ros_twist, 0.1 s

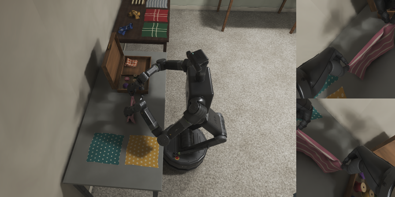R 537 -86 929, 4 1 -100, 98 18 4, 0, tips 16 39 125, 17 53 126, 6 45 63, -10 43 56, -22 42 51. L 532 119 914, 2 0 -100, -98 20 -2, 0, tips 16 -40 123, 17 -54 124, 7 -45 63, -10 -43 56, -22 -42 51. Base. Camera 286 1060 2336, 6 -62 -78, -100 -7 -2

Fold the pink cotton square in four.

right_twist: {linear: {x: 0.049, y: -0.005, z: 0.067}, angular: {x: 0.04, y: -0.08, z: -0.01}}
right_gripper: {position: 0.000}
right_thumb: {thumb_x: 0.000, thumb_y: 0.000, thumb_z: 0.000}
right_index: {index_x: 0.000, index_y: 0.000, index_z: 0.000}
right_middle: {middle_x: 0.000, middle_y: 0.000, middle_z: 0.000}
right_ring: {ring_x: 0.000, ring_y: 0.000, ring_z: 0.000}
right_little: {little_x: 0.000, little_y: 0.000, little_z: 0.000}
left_twist: {linear: {x: 0.039, y: 0.008, z: 0.069}, angular: {x: 0.00, y: -0.10, z: -0.09}}
left_gripper: {position: 0.000}
left_thumb: {thumb_x: 0.000, thumb_y: 0.000, thumb_z: 0.000}
left_index: {index_x: 0.000, index_y: 0.000, index_z: 0.000}
left_middle: {middle_x: 0.000, middle_y: 0.000, middle_z: 0.000}
left_ring: {ring_x: 0.000, ring_y: 0.000, ring_z: 0.000}
left_little: {little_x: 0.000, little_y: 0.000, little_z: 0.000}
cmd_vel: {linear: {x: 0.000, y: 0.000}, angular: {z: 0.00}}
